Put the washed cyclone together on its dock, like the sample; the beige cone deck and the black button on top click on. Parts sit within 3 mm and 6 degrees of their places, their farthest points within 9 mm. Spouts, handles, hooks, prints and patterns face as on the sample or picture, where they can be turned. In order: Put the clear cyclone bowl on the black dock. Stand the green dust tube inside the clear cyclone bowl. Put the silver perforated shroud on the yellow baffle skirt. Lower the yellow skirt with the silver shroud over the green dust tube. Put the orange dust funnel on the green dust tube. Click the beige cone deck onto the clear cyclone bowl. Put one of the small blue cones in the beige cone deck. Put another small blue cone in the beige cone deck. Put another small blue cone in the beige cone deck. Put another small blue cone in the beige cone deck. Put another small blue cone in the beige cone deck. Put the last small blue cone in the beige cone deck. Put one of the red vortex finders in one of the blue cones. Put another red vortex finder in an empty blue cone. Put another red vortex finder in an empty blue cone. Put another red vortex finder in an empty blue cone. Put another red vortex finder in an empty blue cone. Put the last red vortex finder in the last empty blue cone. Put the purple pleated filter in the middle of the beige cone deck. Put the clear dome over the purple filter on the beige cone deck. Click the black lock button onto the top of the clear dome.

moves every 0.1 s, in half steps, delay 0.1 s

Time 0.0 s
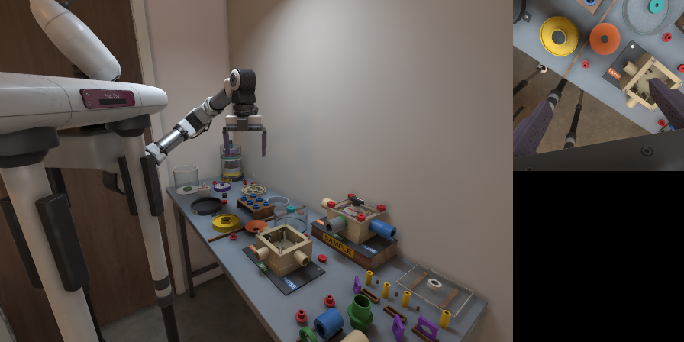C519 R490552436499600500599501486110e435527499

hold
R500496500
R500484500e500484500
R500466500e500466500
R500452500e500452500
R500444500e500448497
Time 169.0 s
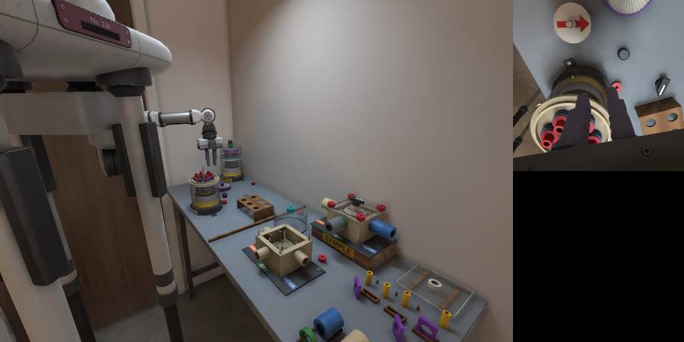C519 R445585522499600498589502545025e361530495

R513566599
R513570593
R511572583
R510572571
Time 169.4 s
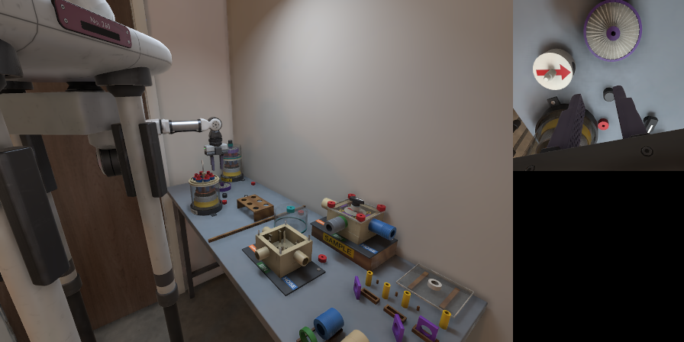C519 R448598541499600498589502546034e370538499

R508568558
R505562541503498500500
R503552525
R502536513
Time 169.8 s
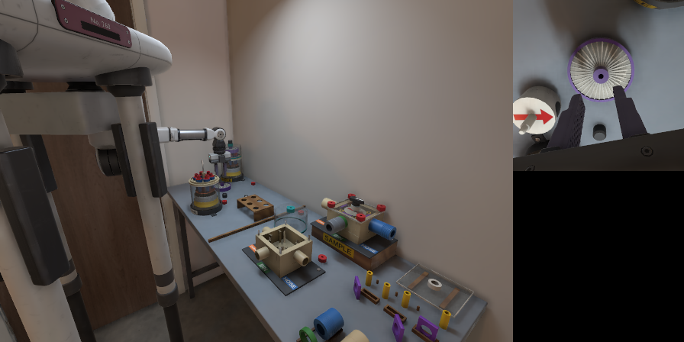C519 R449612552499600499589501546034e375545501

hold
R500504500500500500500
hold
hold
R500516500
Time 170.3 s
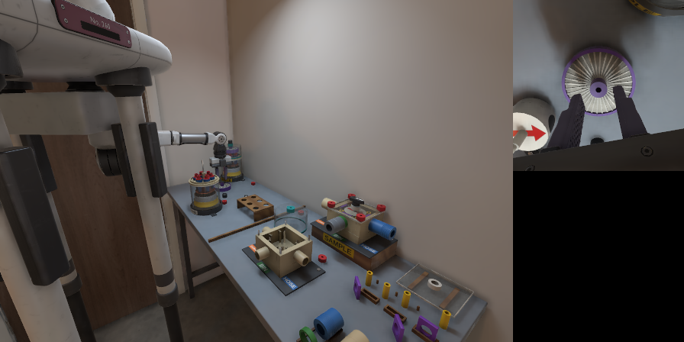C519 R449615553499600499589501546034e376546502

R500530500
R500536500
R500530500
R500520497
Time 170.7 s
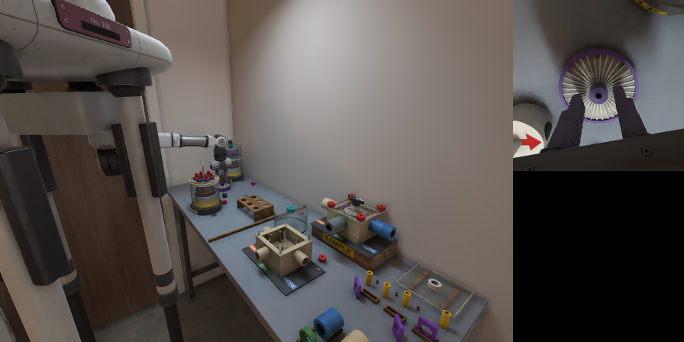C519 R449620553499600499589501546034e376549502

R501512499
hold
hold
hold
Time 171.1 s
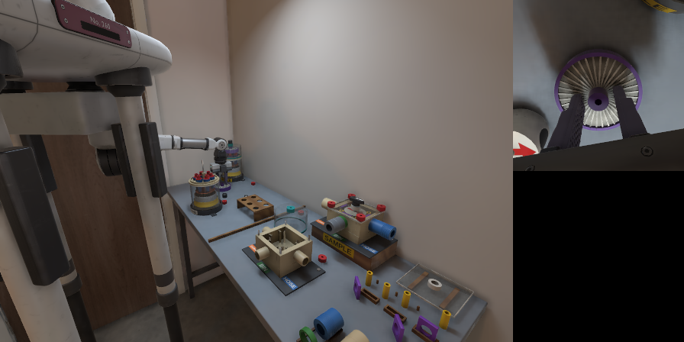C519 R449623553499600499589501546034e376550502

R500500500500500500481
hold
hold
hold
hold
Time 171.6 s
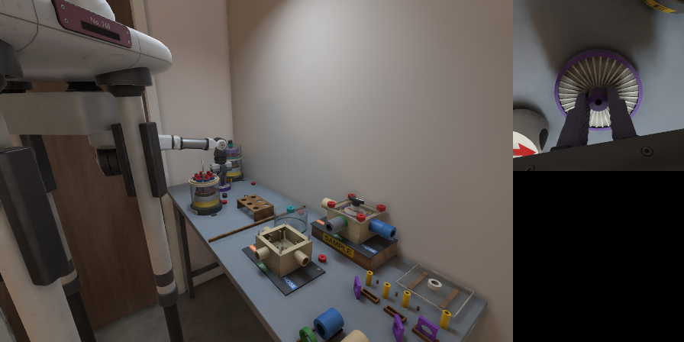C519 R449623553499600499589501546021e377550502

hold
R500500500500500500493
R500500500500500500504
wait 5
R500486500
R500470497
R497446483
R494430466
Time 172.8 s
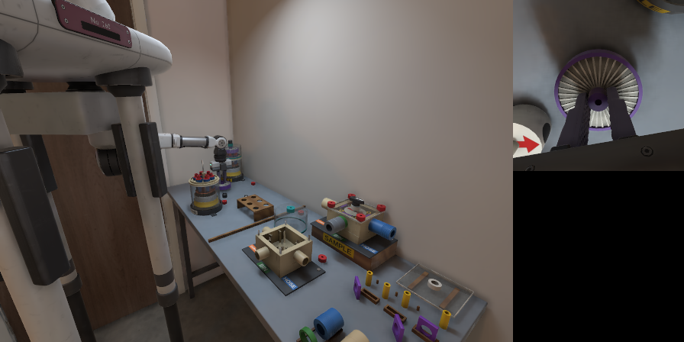C519 R449617551499600499589501546021e375546501

R492412453e467460491
R491404444
R490400438
R488400435
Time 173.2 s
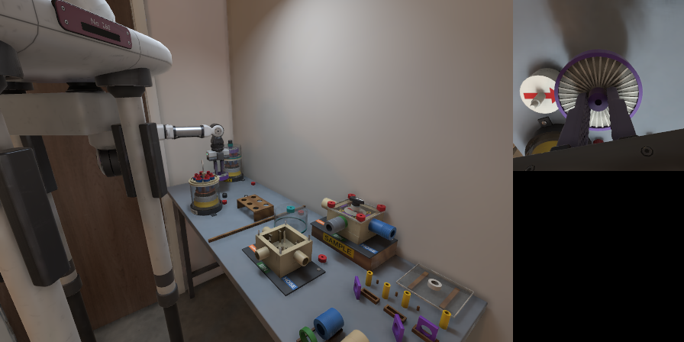C519 R447598541499600500589501546021e367537499

R488402432
R487404429
R489406428
R487408427
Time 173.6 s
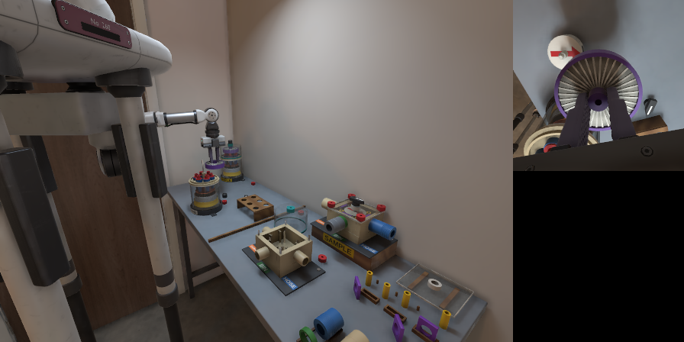C519 R445578527499600500589501546021e361526494

R487410424
R487416418
R487430415
R486448414
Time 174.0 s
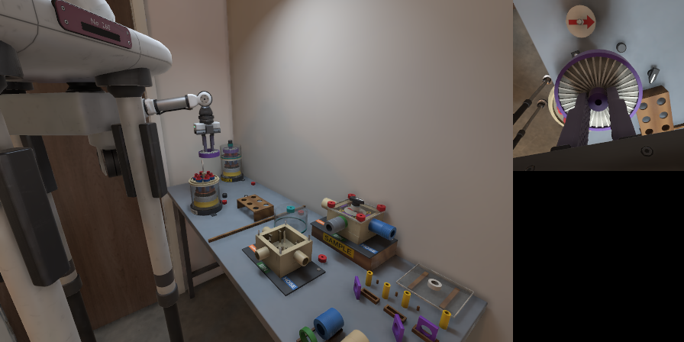C519 R442561510499600500589501546021e356517489

R486470420
R487490427
R491510444
R494522461
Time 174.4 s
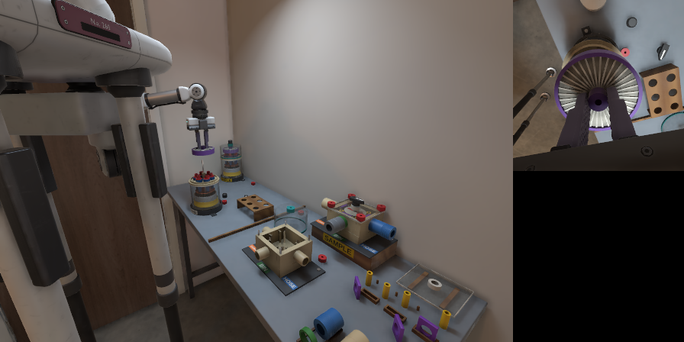C519 R439558496499600500589501547021e351514485

R497518480
hold
R500500500
hold
R500502500
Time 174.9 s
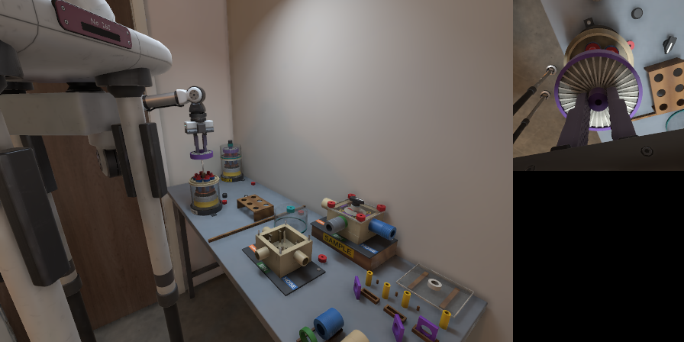C519 R439560493499600499589501547021e350515485

R500508500
R500516500
R500522500
R501524501
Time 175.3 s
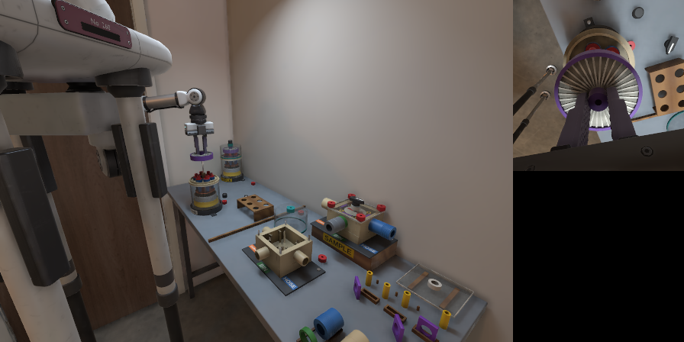C519 R439563493499600499589501547021e350517485

R501534499
R501546499
R500554500
R500552500
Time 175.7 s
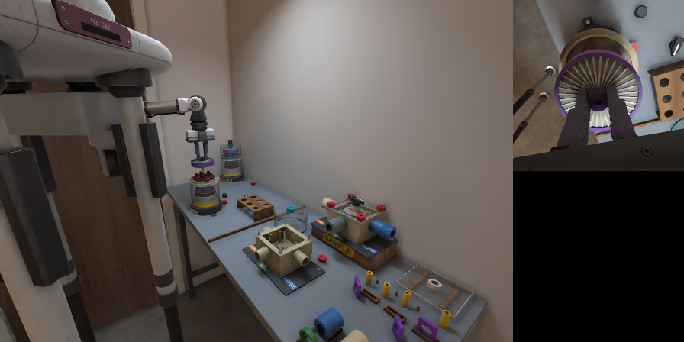C519 R439572493499600499589501546021e350521486

R500538500
R500524500
R500512500
R500508500
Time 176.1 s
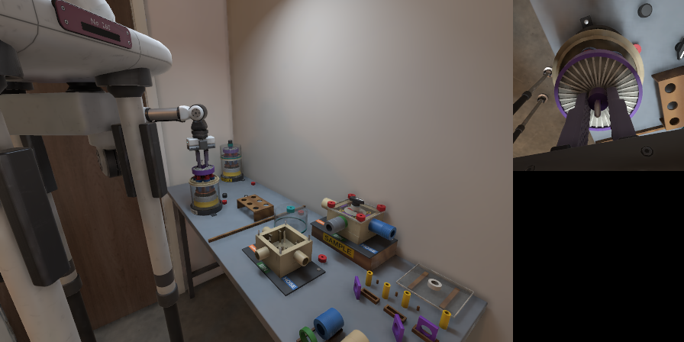C519 R439578493499600499589501546021e349523487

R500504500
hold
hold
R500500500500500500512
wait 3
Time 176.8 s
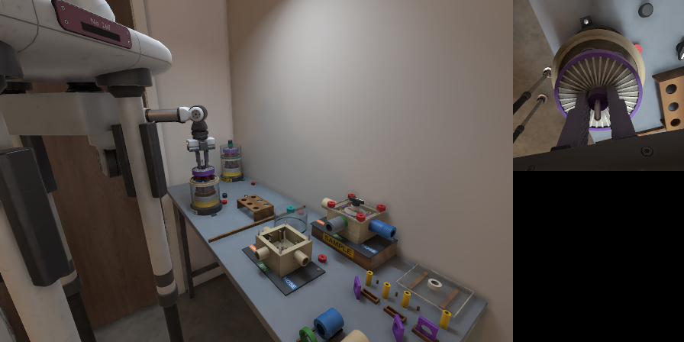C519 R439579493499600499589501546021e349524487

hold
hold
R500496500
R500478500
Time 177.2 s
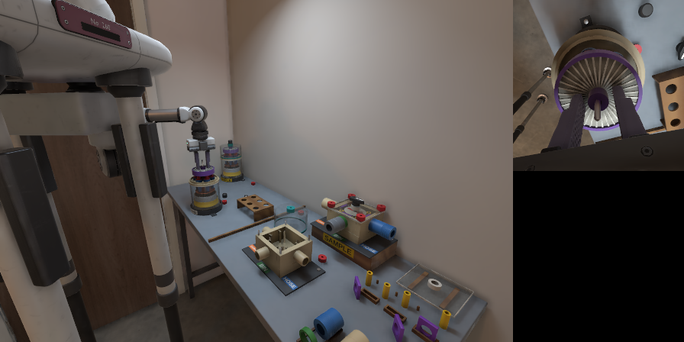C519 R439579493499600499589501546033e349524487

R501462496
R514462474
R530476451500500500511
R558494440
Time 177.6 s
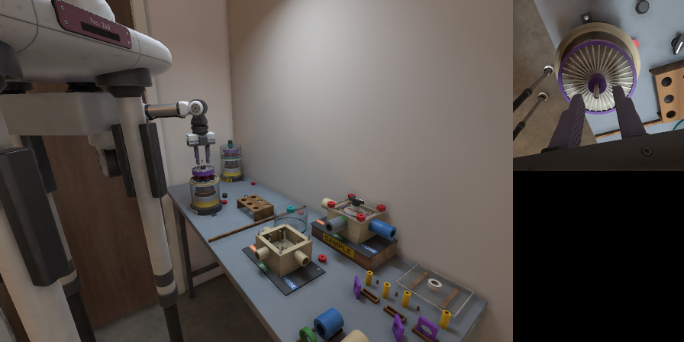C519 R442572488499600499589501546033e352519487

R584510436
R598522439
R602528443
R601530447
